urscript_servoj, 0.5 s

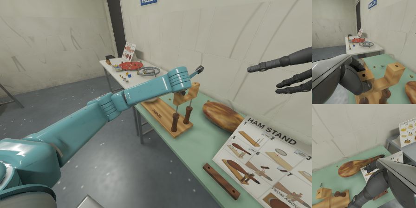R joints 119 34 -73 107 -102 104 -22, 523 -118 496, 50 55 -67, 36 -83 -42, 96, tips 15 -12 123, 21 106 124, 4 106 125. L joints 79 24 -61 99 21 -103 125, 634 133 331, 56 -32 -76, -49 -87 0, 26, tips 14 -26 124, 20 -66 125, 4 -67 125. Torso joints 306. Base. Head 26 37. Camera 147 38 615, 72 35 -61, 43 -90 0
servoj([2.0736, 0.5970, -1.2802, 1.8651, -1.7840, 1.8105, -0.3866]) # right
rq_move(0) # right
set_thumb([0.015, -0.012, 0.123]) # right
set_index([0.021, 0.106, 0.124]) # right
set_middle([0.004, 0.106, 0.125]) # right
servoj([1.3715, 0.4114, -1.0574, 1.7308, 0.3663, -1.7924, 2.1817]) # left
rq_move(187) # left
set_thumb([0.014, -0.026, 0.124]) # left
set_index([0.020, -0.066, 0.125]) # left
set_middle([0.004, -0.067, 0.125]) # left
set_torso([0.306])
set_base([0.000, 0.000, 0.0000])
set_head([0.4500, 0.6497])

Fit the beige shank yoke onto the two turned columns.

servoj([1.2631, 0.4284, -1.1023, 1.7343, 0.2818, -1.7113, 2.2365]) # left
rq_move(225) # left
set_thumb([0.017, -0.058, 0.111]) # left
set_index([0.020, -0.045, 0.117]) # left
set_middle([0.004, -0.055, 0.121]) # left
set_head([0.4489, 0.6497])
